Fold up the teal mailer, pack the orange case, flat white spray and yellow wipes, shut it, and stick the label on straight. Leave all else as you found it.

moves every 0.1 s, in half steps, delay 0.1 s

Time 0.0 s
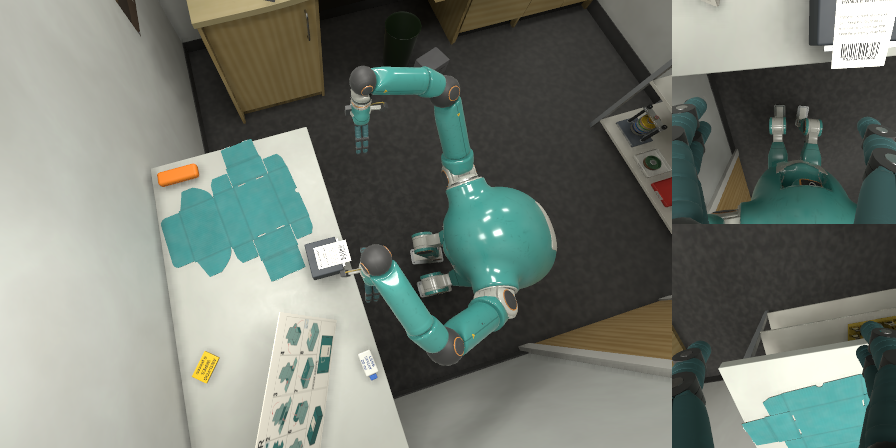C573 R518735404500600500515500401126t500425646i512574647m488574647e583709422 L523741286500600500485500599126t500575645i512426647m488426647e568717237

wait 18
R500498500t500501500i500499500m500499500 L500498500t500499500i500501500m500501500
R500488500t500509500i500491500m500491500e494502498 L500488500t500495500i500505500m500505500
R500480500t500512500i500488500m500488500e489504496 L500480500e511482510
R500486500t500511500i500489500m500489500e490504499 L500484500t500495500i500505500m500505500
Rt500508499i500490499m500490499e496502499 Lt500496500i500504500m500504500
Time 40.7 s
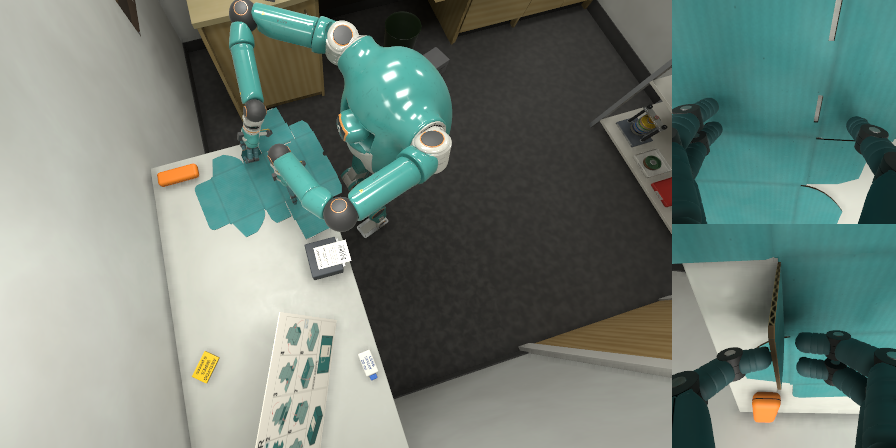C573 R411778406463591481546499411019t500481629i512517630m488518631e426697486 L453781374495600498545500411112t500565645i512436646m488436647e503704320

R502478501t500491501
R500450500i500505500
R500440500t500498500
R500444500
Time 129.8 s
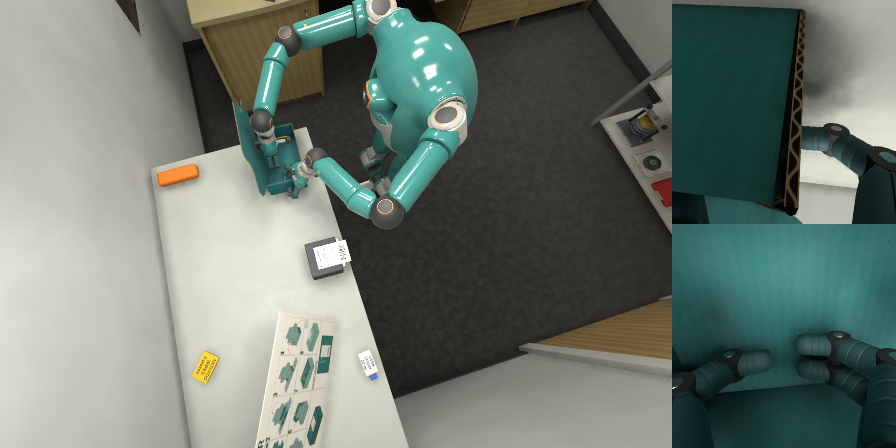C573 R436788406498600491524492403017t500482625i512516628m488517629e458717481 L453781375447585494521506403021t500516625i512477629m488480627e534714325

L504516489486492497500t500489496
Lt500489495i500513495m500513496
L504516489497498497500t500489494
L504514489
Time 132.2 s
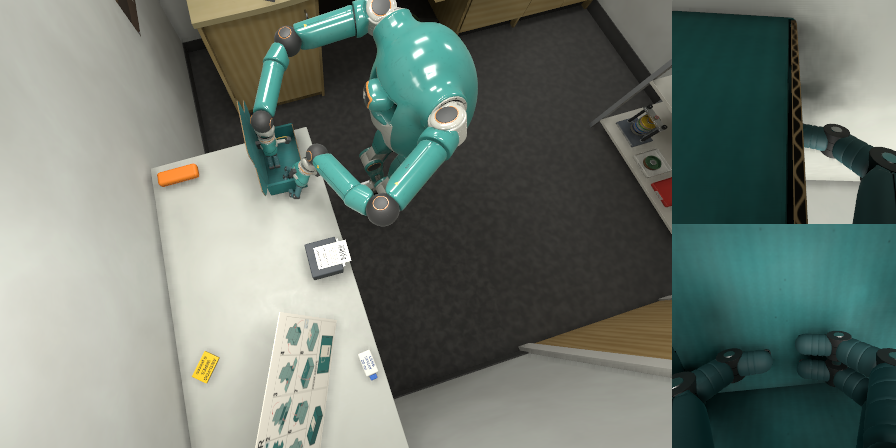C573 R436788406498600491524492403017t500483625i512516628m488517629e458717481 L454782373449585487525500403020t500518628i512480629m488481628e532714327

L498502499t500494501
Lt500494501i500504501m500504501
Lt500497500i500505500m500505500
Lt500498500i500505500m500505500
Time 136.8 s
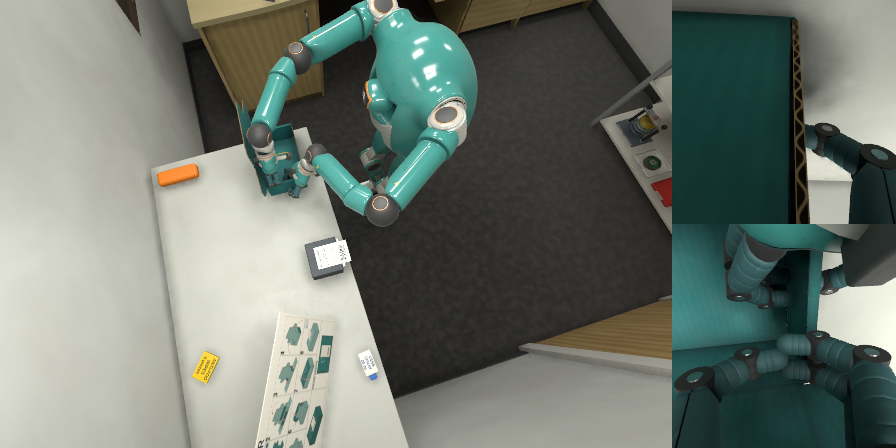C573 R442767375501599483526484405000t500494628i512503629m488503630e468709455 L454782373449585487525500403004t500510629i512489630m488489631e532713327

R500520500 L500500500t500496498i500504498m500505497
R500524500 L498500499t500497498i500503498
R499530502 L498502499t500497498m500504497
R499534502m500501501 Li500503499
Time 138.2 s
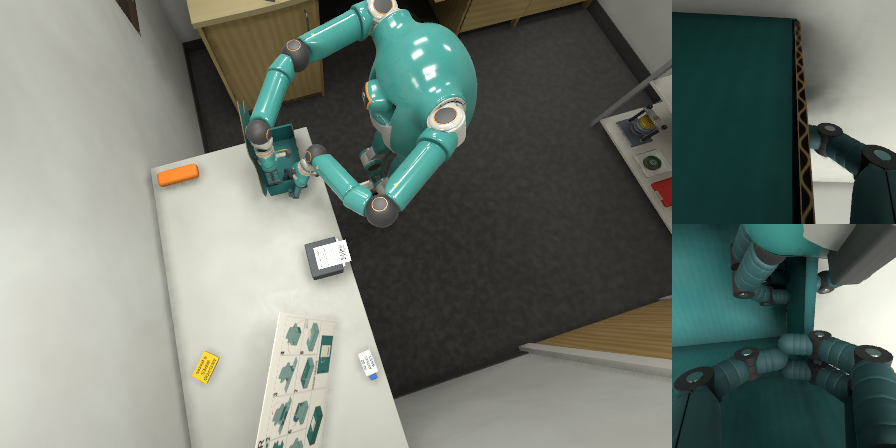C573 R443762377501599483526484405000t500494628i512504630m488504630e466706458 L454782373449585487525500403007t500512629i512488631m488488631e532714327

R503490602e459488609 Lt500508501i500493500m500493500
R501500608i500499500e467496611 L504496501t500508500i500493500m500492500
R497500609 L512486502t500506500i500494500m500494500
R489496608t500501500 L523462506
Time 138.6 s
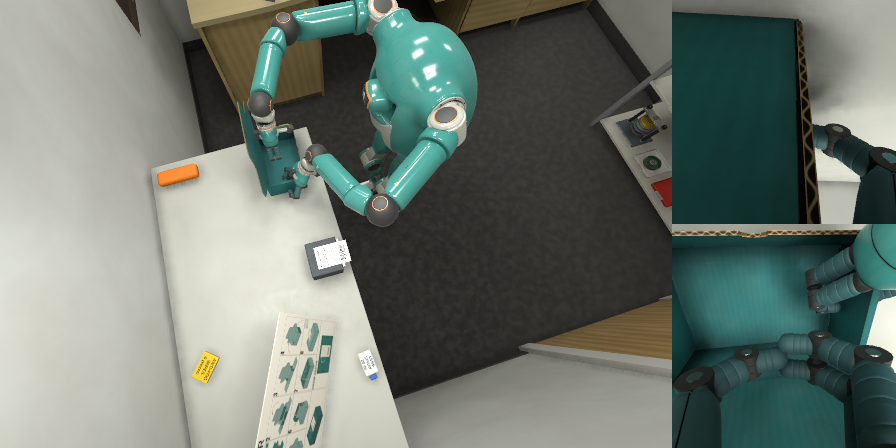C573 R443758402500599483526484405000t500494628i512504630m488503630e456702488 L454781373449585487525500403022t500521629i512481631m488481630e533713326

R479498607 L535446510
R471498604i500499500 L539438509
R466498600e508492589 L540440507t500503500i500497500m500497500
R464498600e512490584 L550446496502498494500t500507501i500493500m500493500
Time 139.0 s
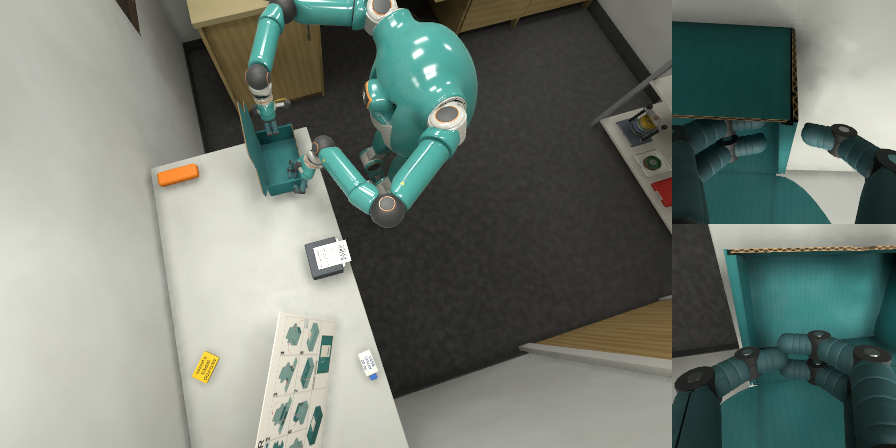C573 R438757425500599483526484405000t500494629i512504630m488503630e456702509 L462769375448585487525500403026t500522629i512479631m488479630e537705323

R464498600e517492580 L561450483504496489500i500494500
R464500602 L572462467506494481500t500504500
R464494602501500498500 L579468455508494477500
R466500600 L582478450508494475500
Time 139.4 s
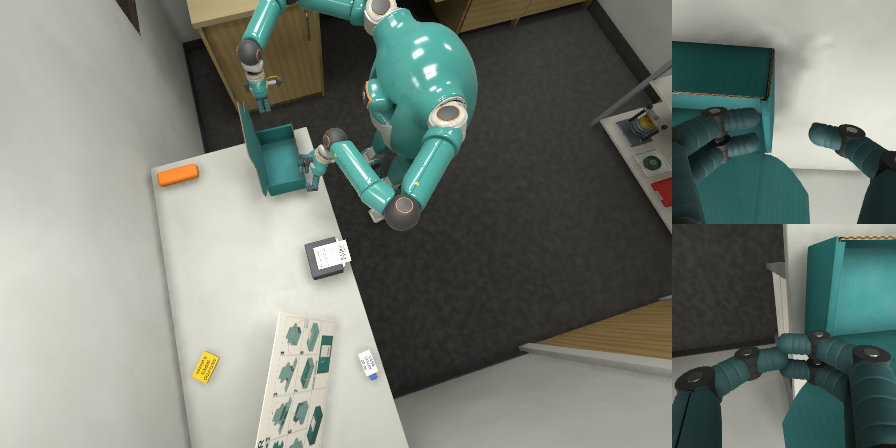C573 R430756447500599483526484405000t500494629i512503630m488503630e461700527 L476758370457590488528501404039t500529630i512473631m488472631e549697317

R464498602 L581476447508492475500
R462496601 L581476447508492475500
R464496600e529488552 L582476450508494475500
R464496600e529486546 L583476448509494473500e579470491
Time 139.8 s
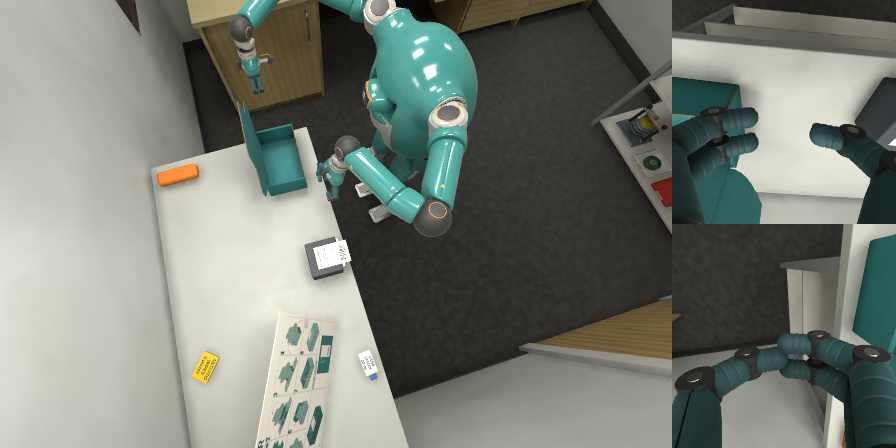C573 R422755470501599484526484405000t500494629i512503630m488503630e467699540 L495753359474596492533501406039t500529629i512472631m488472631e567690313

R464496600e525492538 L581476447507492473500
R464496602e525492534 L581474449508492475500
R466500594 L575478453508494477500
R478500558 L546486469505496485500
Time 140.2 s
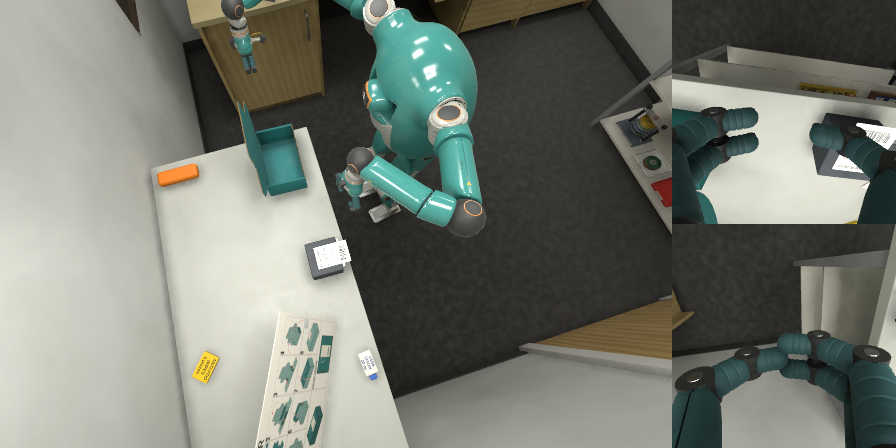C573 R415754489501599484526484405000t500494629i512503630m488503630e471697547 L511748349490599497538501407039t500529629i512472631m488472631e581686312

L515496488
hold
R501500498
hold
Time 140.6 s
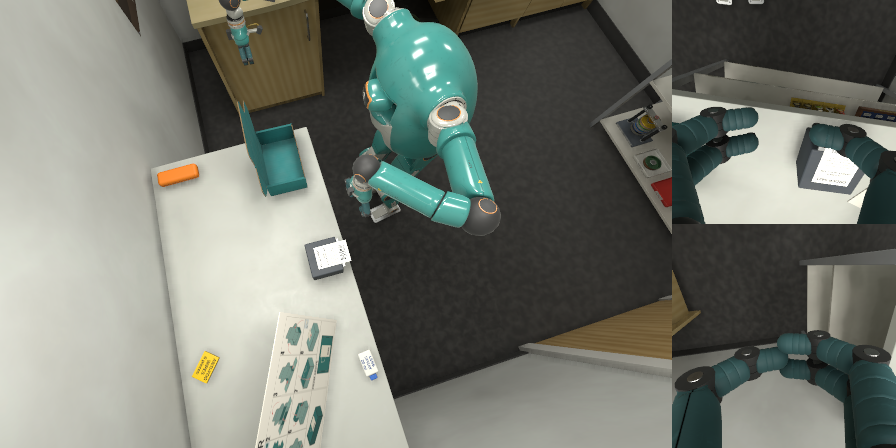C573 R412754497501599484526484405000t500494629i512503630m488503630e473697549 L517746346496600499539501408039t500529629i512472631m488472631e586685313

Rt500499502i500501502m500501502
Rt500487512i500513511m500513511
Rt500463520i500535519m500535519
Rt500445516i500552517m500552517
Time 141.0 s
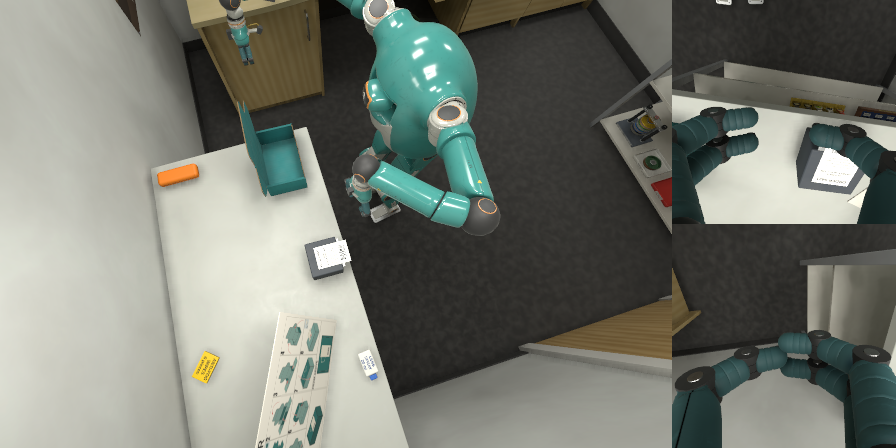C573 R412754497501599484526484405000t500492632i512506633m488506634e473697549 L517746346497600499539500408039t500529629i512472631m488472631e586685313

Rt500447506i500552508m500552508
Rt500465498i500540498m500540498
Rt500483497
Ri500511497m500511497
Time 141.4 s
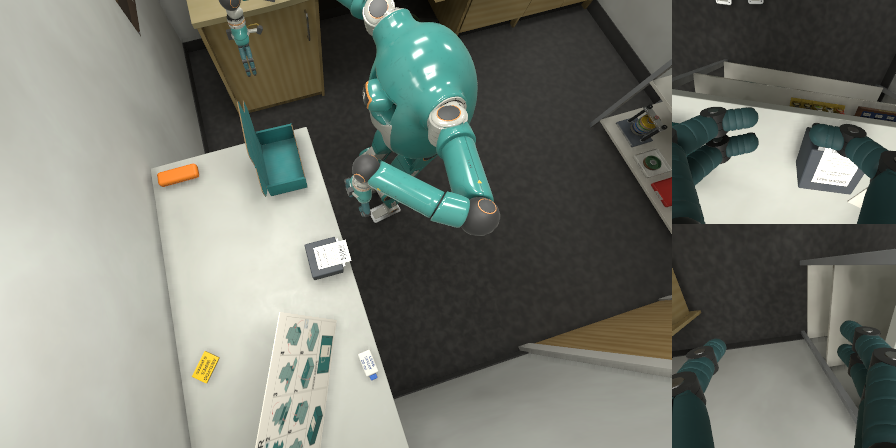C573 R412754497501599484526484405112t500434648i512563650m488563650e473697549 L517746346497600499539500408039t500529629i512472631m488472631e586685313

Rt500496499i500505498m500505498
Rt500497499
Rt500496499 B501499504
Rt500499500 B503498514
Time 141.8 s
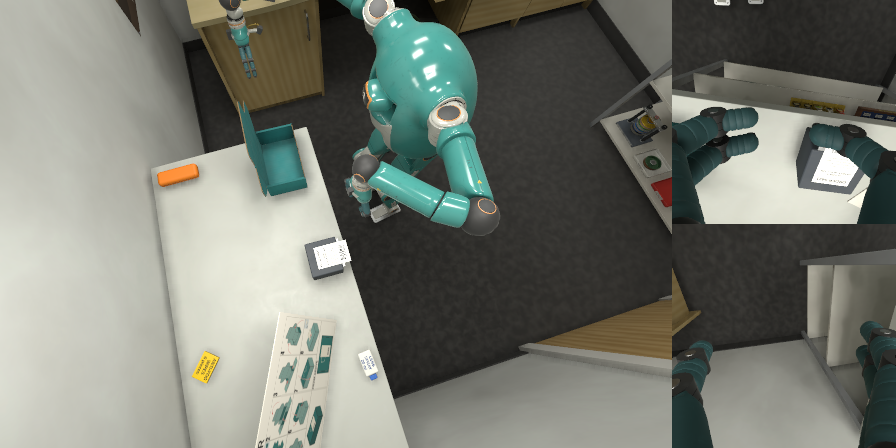C573 R412754497501599484526484405126t500426646i512574647m488574647e473697549 L517746346497600499539500408039t500529629i512472631m488472631e586685313

B506496526
R498502499 B509495537
B511494546
B513492555
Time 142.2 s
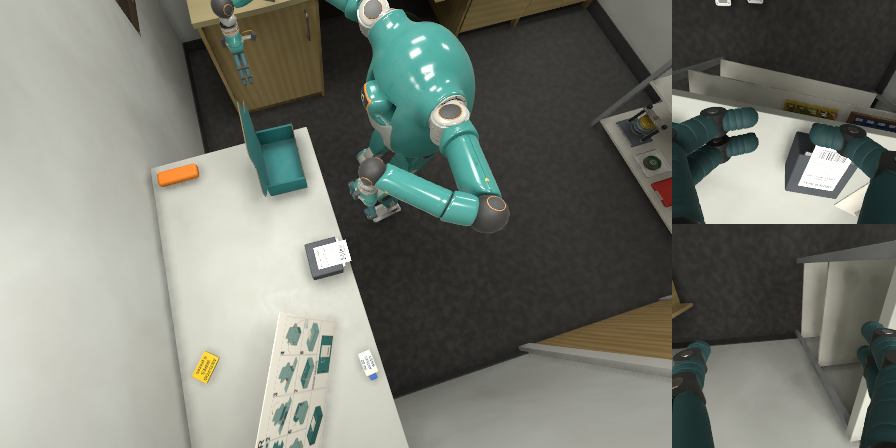C573 R405754483502599484535484408126t500425646i512574646m488574646e458697538 L523746342497600499547500412039t500529629i512472631m488472631e597685316

B515491563
B516491569
B517490573
B518490576
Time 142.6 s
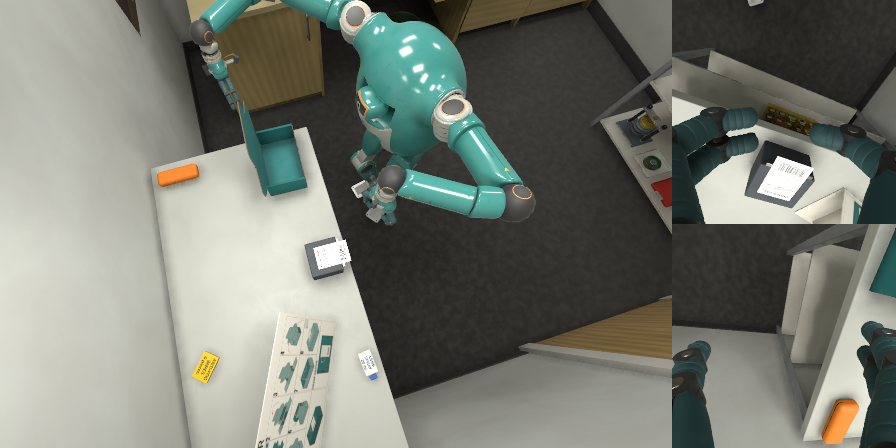C573 R394754450505599485552484416126t500425646i512574646m488574646e434697514 L538746336497600498564500423039t500529629i512472631m488472631e616685325

B518490577
B518490575
B517490573
B516491569
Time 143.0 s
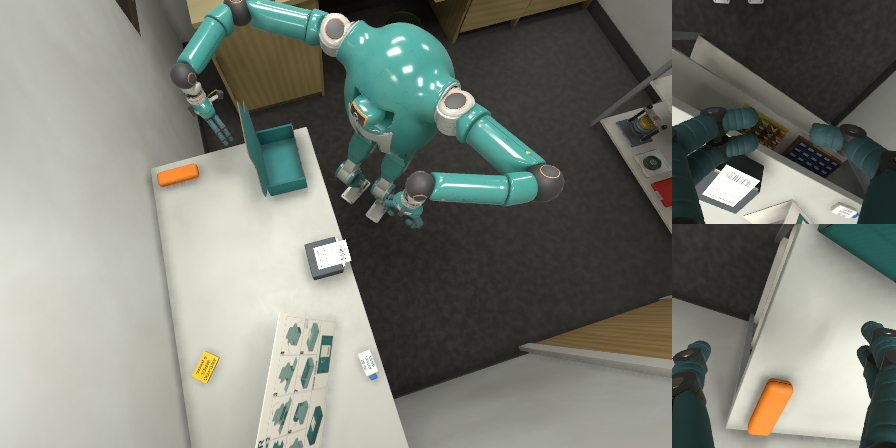C573 R389754410509599487571484431126t500425646i512574646m488574646e414697481 L556746332497600497580500440039t500529629i512472631m488472631e634685340

B515491563
B513492555
B510494545
B508495536
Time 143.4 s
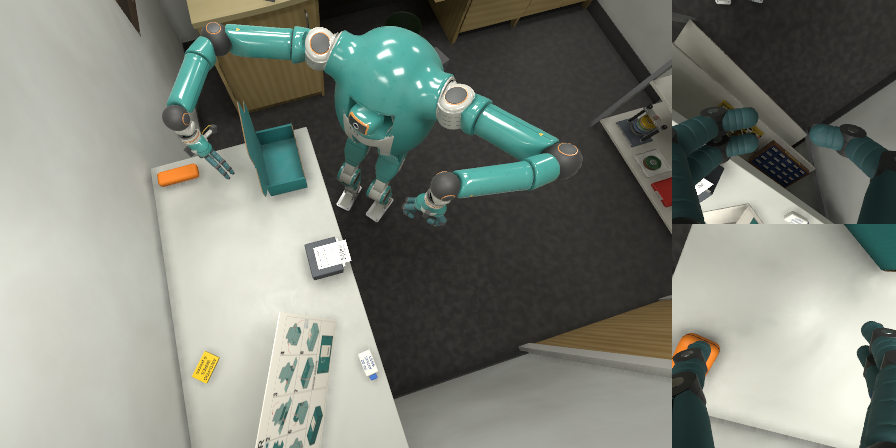C573 R391754381511599488581485444126t500425646i512574646m488574646e405697460 L569746332498600497589500454039t500529629i512472631m488472631e643685351

B506496526
B503498514
hold
hold
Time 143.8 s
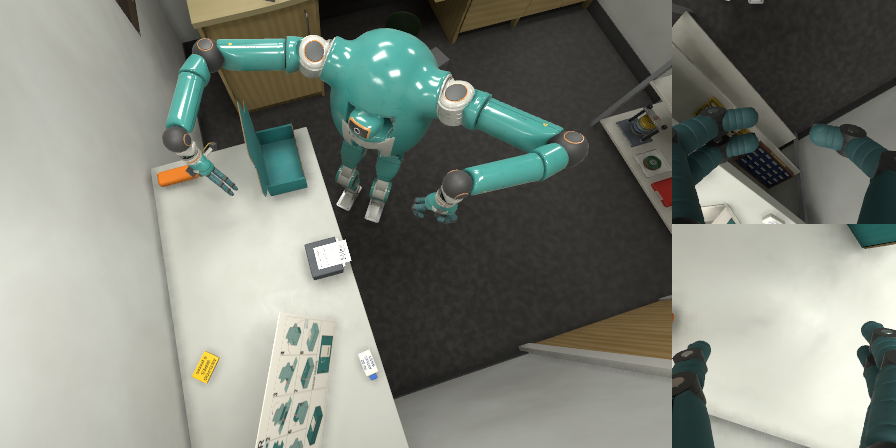C573 R395754367512599489586485450126t500425646i512574646m488574646e402697447 L575746333498600497592500462039t500529629i512472631m488472631e648685358

R470504515501514504500t500503500i500496500m500496500 B500500500
R435512529502528507500t500512500i500488500m500488500
R423514535504532508500i500488500m500488500
R425512536504532508500t500510500i500489500m500489500
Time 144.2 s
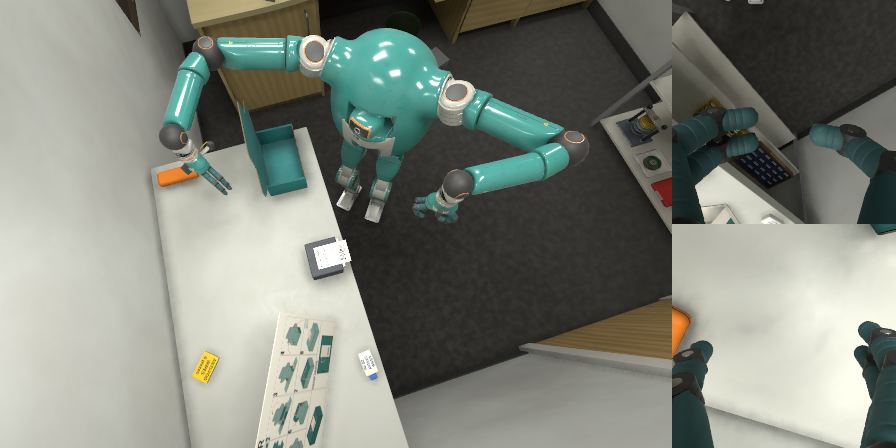C573 R388755370508599489580487442123t500429646i512569647m488569647e401697449 L576746333498600497592500462039t500529629i512472631m488472631e648685358

R427512535501532509500t500507500i500489500m500489500
R427512535501532509500t500506500i500488500m500488500
R425512536503534509500t500506499i500495500m500495500
R423512535503534509500t500506499i500495500m500495500
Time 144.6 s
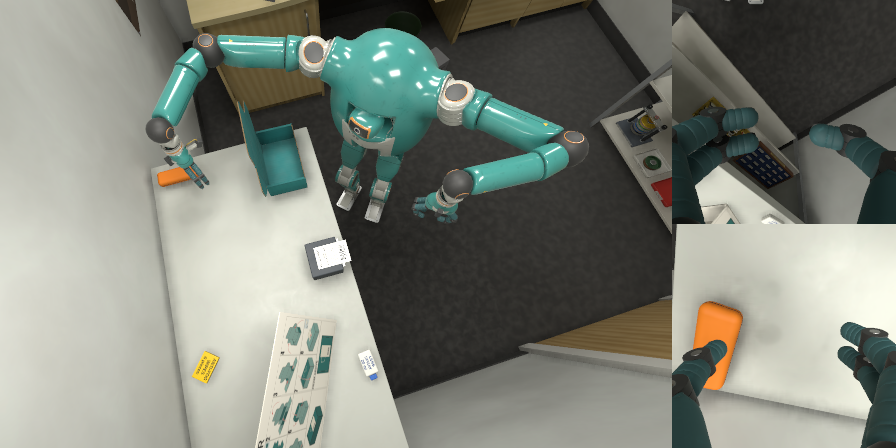C573 R369758379498599490561493421094t500442646i512553647m488553647e401698452 L576746333498600497592500462039t500529629i512472631m488472631e648685358

R426512532503532509500t500507500i500497500m500497500
R426512532503532509500t500499501i500496500m500496500e501500490
R425512534501532509500t500511501i500487500m500487500e499504485
R430510531502530507500t500503500i500499500m500499500
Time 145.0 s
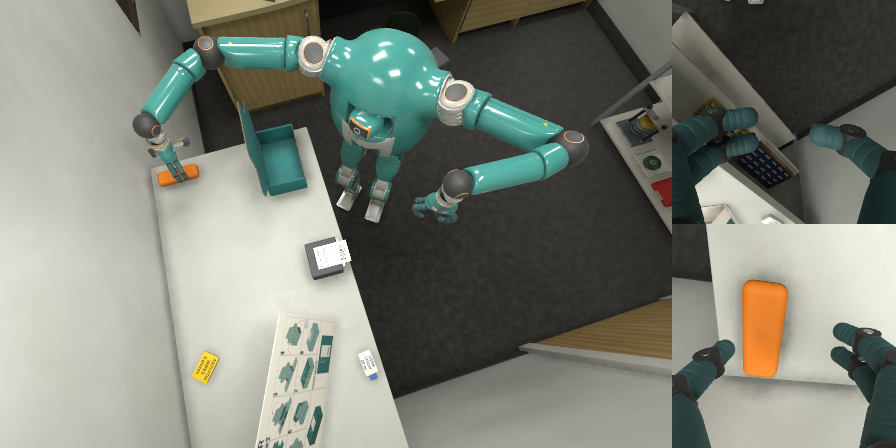C573 R354761386491599493543498410085t500447646i512550647m488550647e401699451 L576746333498600497592500462039t500529629i512472631m488472631e648685358

R458508519503518505500t500512499i500492500m500492500
Rt500498499i500506500m500506500
R500500500
hold
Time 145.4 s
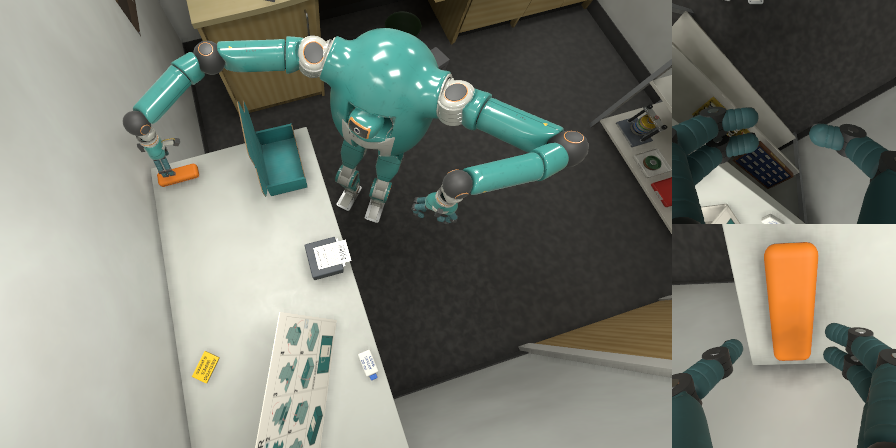C573 R344762390487599496530500404074t500454646i512545647m488545647e401700448 L576746333498600497592500462039t500529629i512472631m488472631e648685358

hold
Ri500501500m500501500
R497516495
R494544487
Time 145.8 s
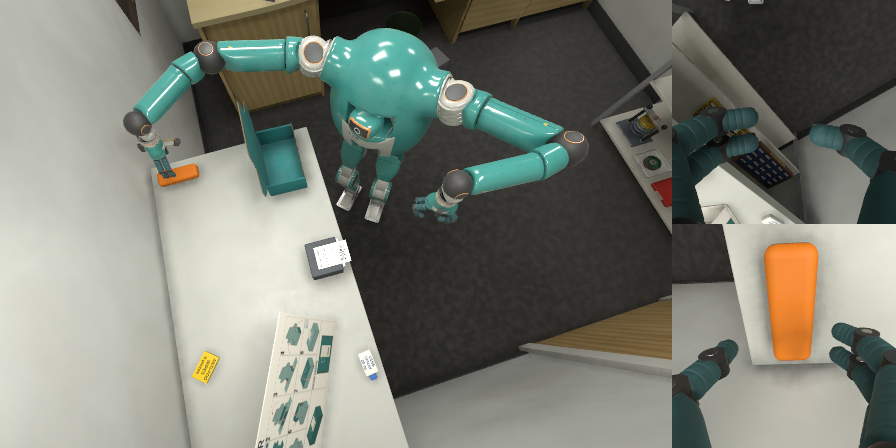C573 R344762390487599496530500405081t500450646i512549647m488549647e401700448 L576746333498600497592500462039t500529629i512472631m488472631e648685358

R494562485
R495562490
R497550497
R500536500
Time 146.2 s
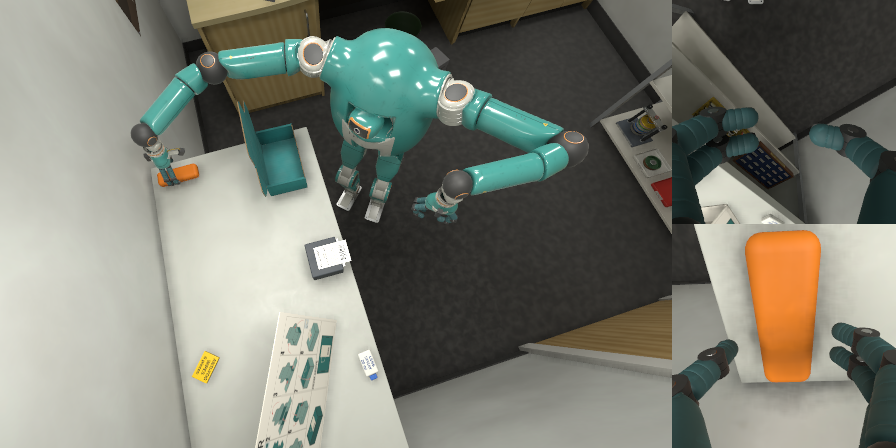C573 R343775388487599496530500405081t500450646i512549647m488549647e401706444 L576746333498600497592500462039t500529629i512472631m488472631e648685358

R503524499
R500520500
R500514500
R500506500
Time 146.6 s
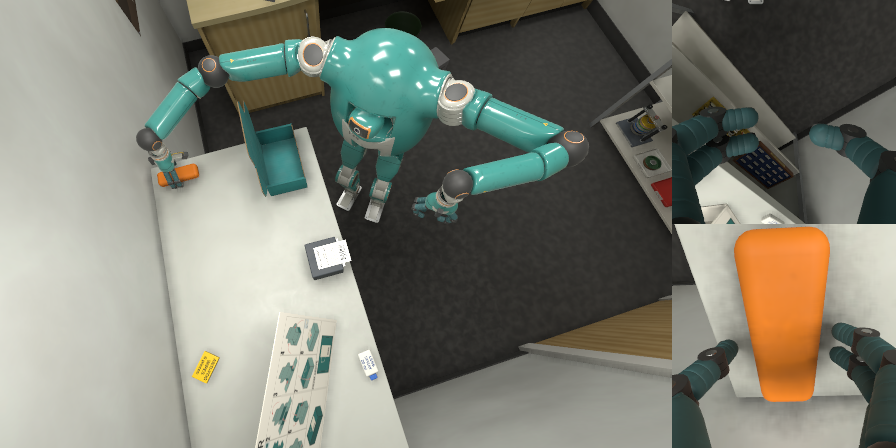C573 R343781388487599496530500405081t500450646i512549647m488549647e401710443 L576746333498600497592500462039t500529629i512472631m488472631e648685358

hold
Rt500504500i500496500m500496500
Rt500505500
Ri500496500m500496500
Ri500495500m500495500
hold
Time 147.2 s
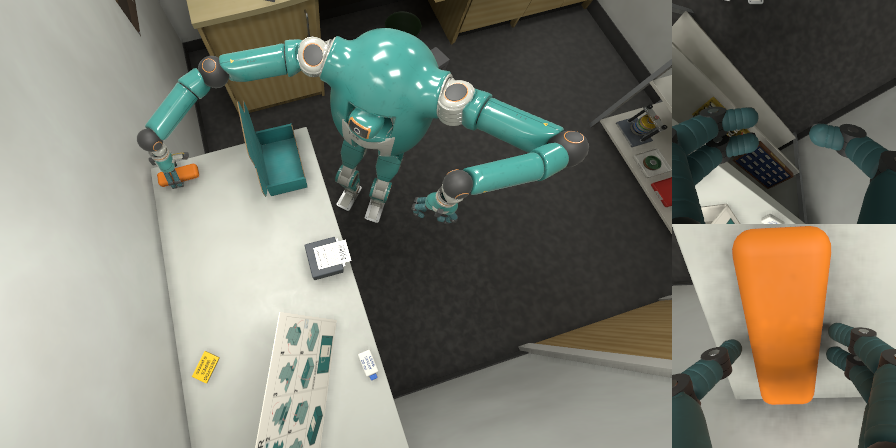C573 R343781388487599496530500405074t500455646i512545647m488545647e401710443 L576746333498600497592500462039t500529629i512472631m488472631e648685358

Rt500502500i500495500m500495500
Ri500495500m500495500
Rt500504500i500495500m500495500
Rt500505500i500495500m500495500
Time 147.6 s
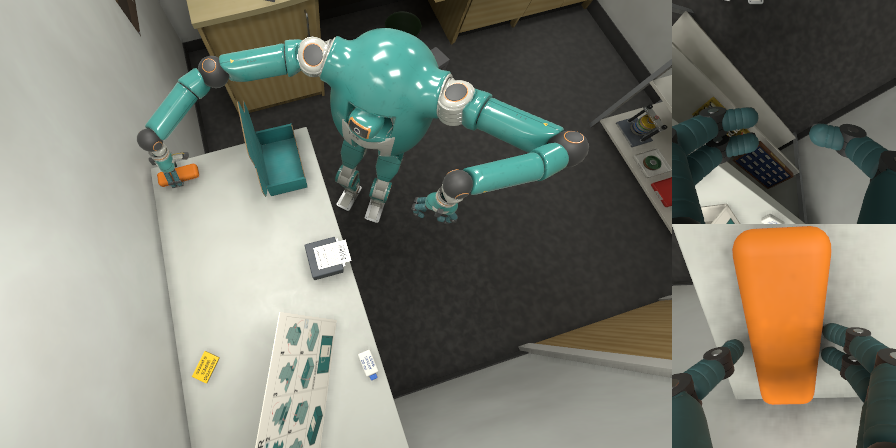C573 R343781388487599496530500405066t500456646i512540647m488540647e401710443 L576746333498600497592500462039t500529629i512472631m488472631e648685358

Rt500505500i500495500m500495500
Rt500505500i500495500m500495500
Rt500505500i500495500m500495500
Rt500505500i500495500m500495500
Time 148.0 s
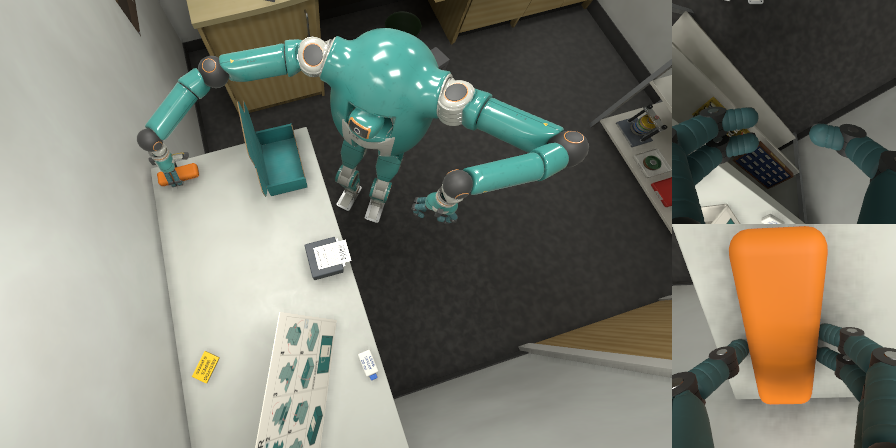C573 R343781388487599496530500405056t500462646i512535647m488535647e401710443 L576746333498600497592500462039t500529629i512472631m488472631e648685358

Ri500497499m500497499
Rt500513498i500490498m500491498
Rt500521495i500484496m500484496
Rt500523494i500483496m500483496
Rt500524494i500481496m500482496
Rt500523494
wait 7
R500498500
hold
hold
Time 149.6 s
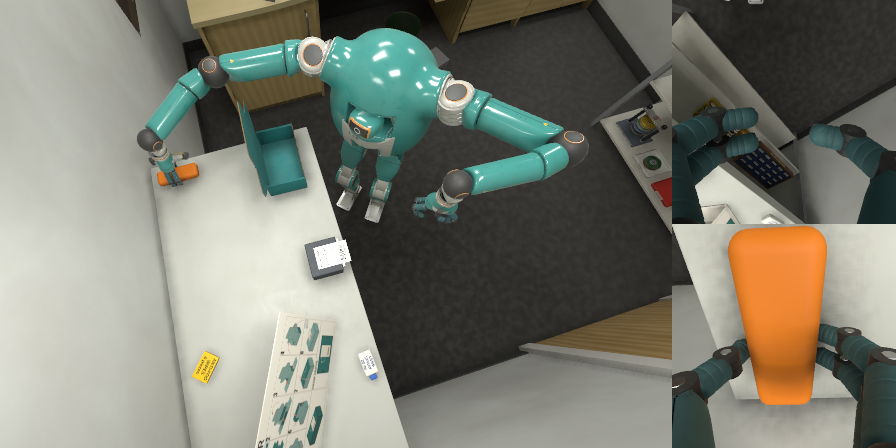C573 R343781388487599496530500405052t500464645i512533646m488533646e401710443 L576746333498600497592500462039t500529629i512472631m488472631e648685358

hold
R500490500
R500480500
R500468500
R500456500
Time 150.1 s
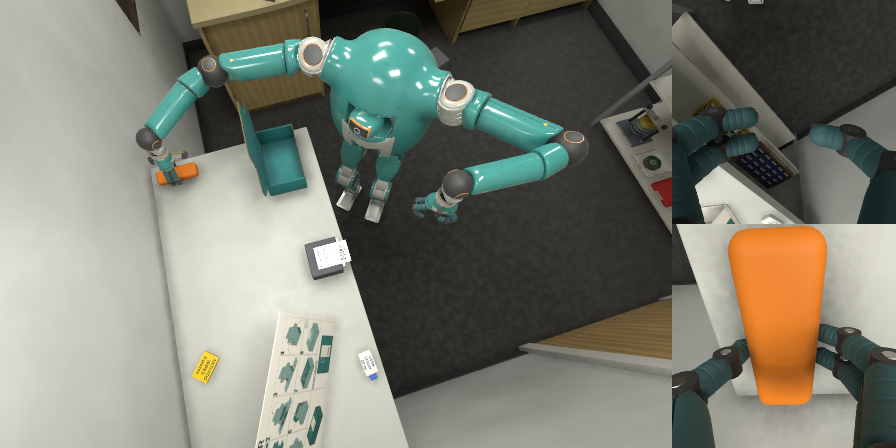C573 R343778388487599496530500405052t500464645i512533646m488533646e401708444 L576746333498600497592500462039t500529629i512472631m488472631e648685358

R500442500
R500432500
R502424501e501464503
R506424500e503462503
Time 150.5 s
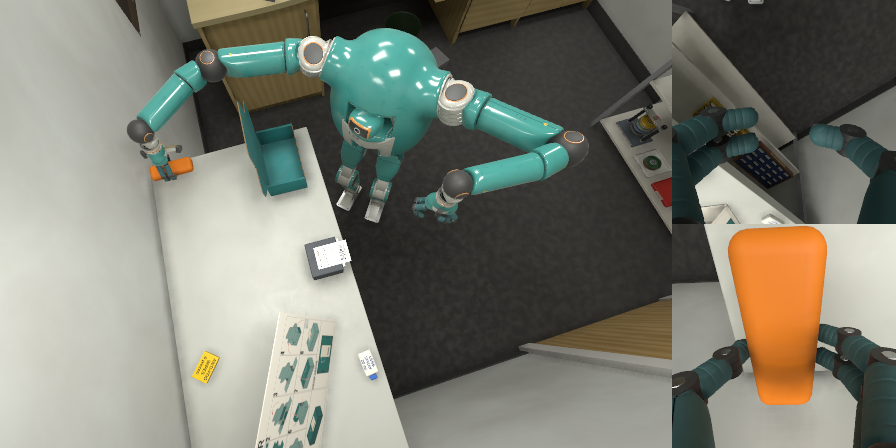C573 R343764388487599496530500405052t500464645i512533646m488533646e401702445 L576746333498600497592500462039t500529629i512472631m488472631e648685358

R526432498
R547442497500502500500
R570472498
R587494498
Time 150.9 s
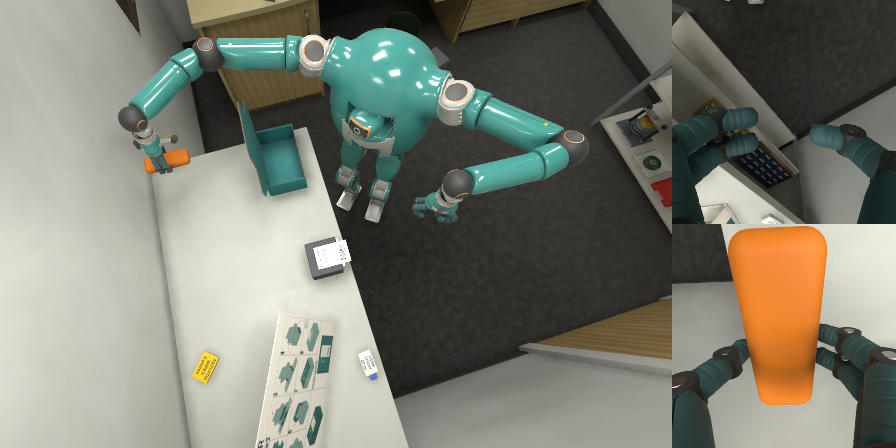C573 R351751387486599496529500404052t500464645i512533646m488533646e402695452 L576746333498600497592500462039t500529629i512472631m488472631e648685358

R594508498
R596508497
R594510496
R587510498
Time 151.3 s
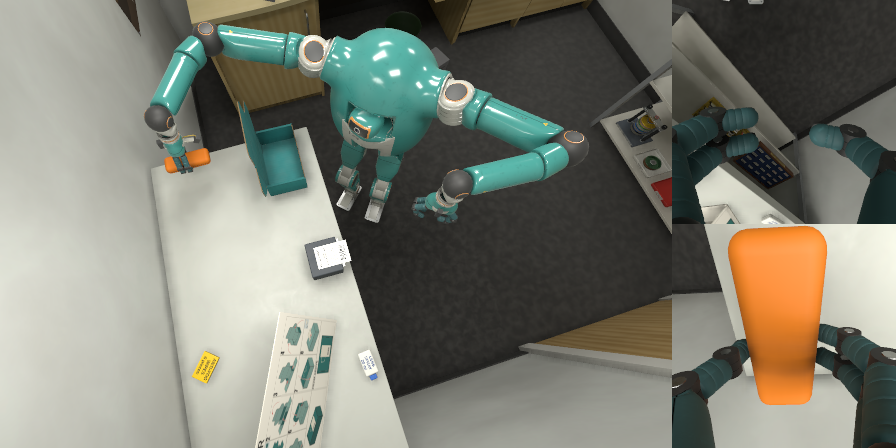C573 R371752387486599496529500404052t500464645i512533646m488533646e402692460 L576746333498600497592500462039t500529629i512472631m488472631e648685358

R553506499
R519502500
hold
hold
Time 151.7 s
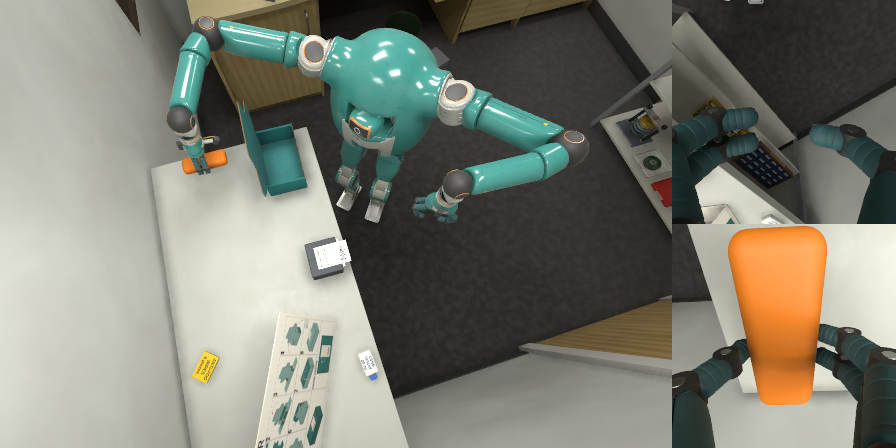C573 R381753387486599496529500404052t500464645i512533646m488533646e402691462 L576746333498600497592500462039t500529629i512472631m488472631e648685358

hold
hold
B500501498
B501503490
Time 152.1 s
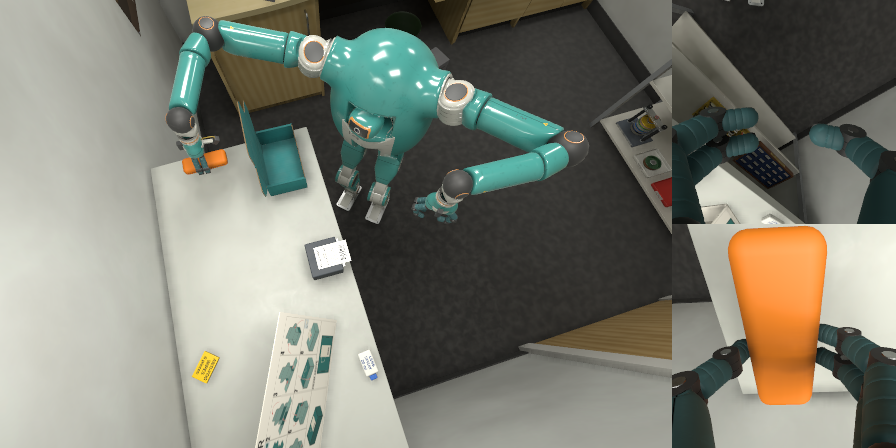C573 R381753387487599496529500404052t500464645i512533646m488533646e402692462 L575746333498600497592500462039t500529629i512472631m488472631e648685358

B501506479
R501498498 B502510468
B503513458
B504515449
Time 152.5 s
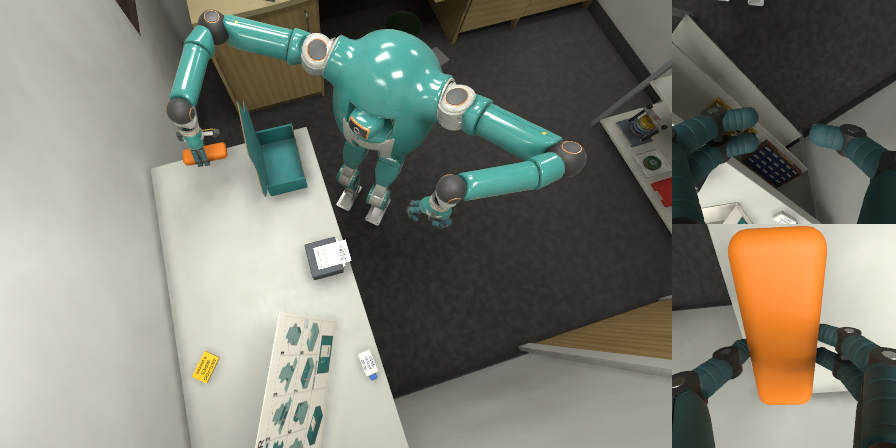C573 R380753399487599497520500402052t500464645i512533646m488533646e408692472 L569746328498600497589500453039t500529629i512472631m488472631e643685346

B504518441
B504520435
B505521429
B506522425
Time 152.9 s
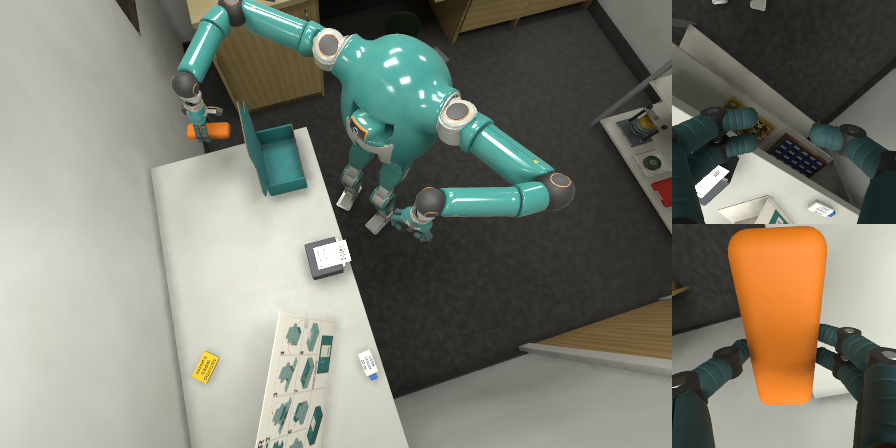C573 R381753422486599500503500400052t500464645i512533646m488533646e419692487 L555746320498600497579500439039t500529629i512472631m488472631e633685329

B506523423
B506523423
B506522424
B506522426
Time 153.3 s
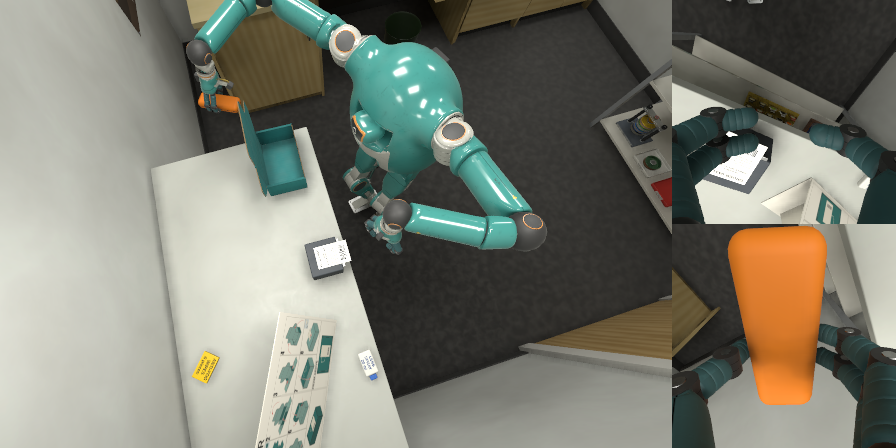C573 R390753457487599503477500403052t500464645i512533646m488533646e446692512 L531746313497600498561500420039t500529629i512472631m488472631e605685298

B505521430
B504519435
B504517443
B504515451
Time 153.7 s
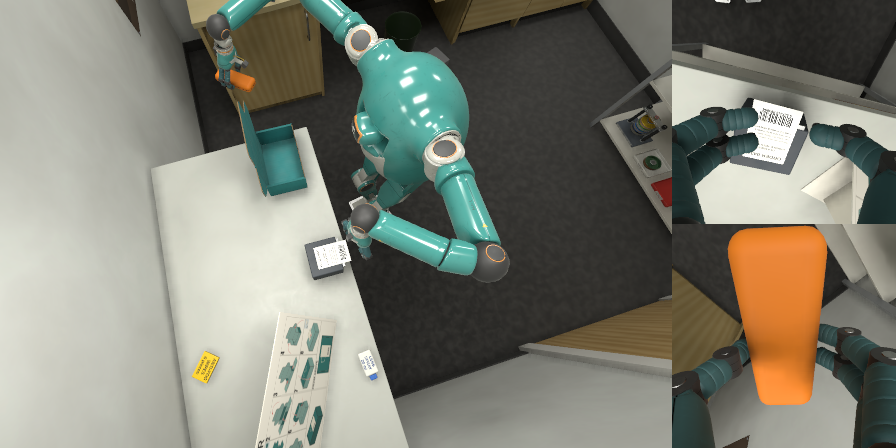C573 R401753479487599506460500409052t500464645i512533646m488533646e464692521 L514746312497600499545500411039t500529629i512472631m488472631e587685285

B503512461
B502508470
B501505481
B500502492
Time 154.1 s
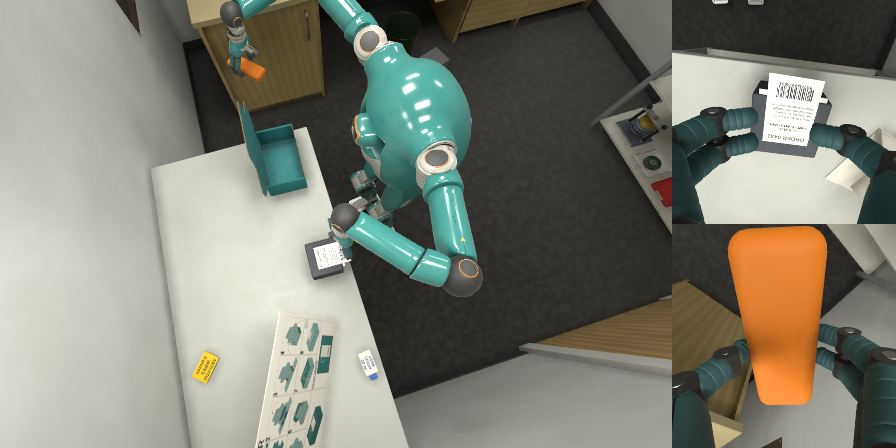C573 R410753492488599507449500414052t500464645i512533646m488533646e480692528 L503746313497600499535500406039t500529629i512472631m488472631e570685277

hold
hold
hold
hold
R524492466500508500500
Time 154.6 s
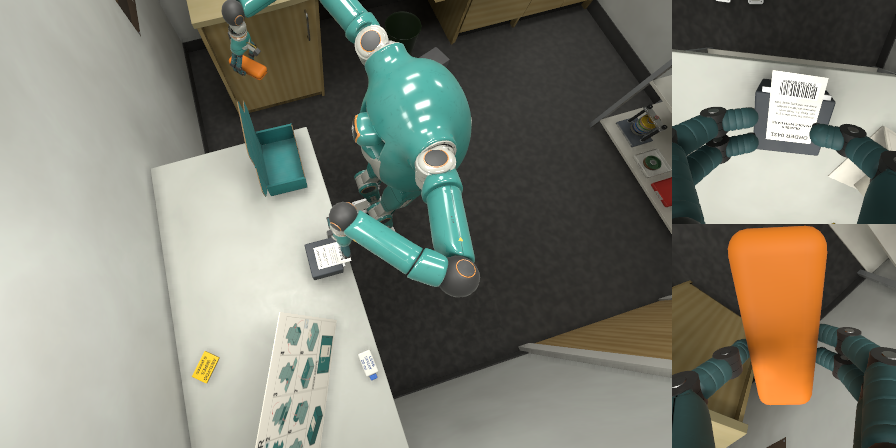C573 R410753493488599507449500414052t500464645i512533646m488533646e480692528 L503746313497600499534500406039t500529629i512472631m488472631e570685277

R548486432500516500500
R557484420500520500500
R557484420500520500500
R557486420500520500500
